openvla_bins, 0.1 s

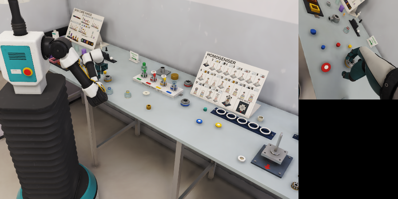R -342 -174 1966, -2 84 55, 3 -55 84, 44, tips 15 18 124, 24 76 125, 7 76 125, -10 40 66, -21 39 60. Base. Camera 1017, 2 -84 -55

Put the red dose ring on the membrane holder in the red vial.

118 135 127 128 123 125 115 128 128 128 128 128 128 128 128 128 128 128 128 128 128 128 128 128 128
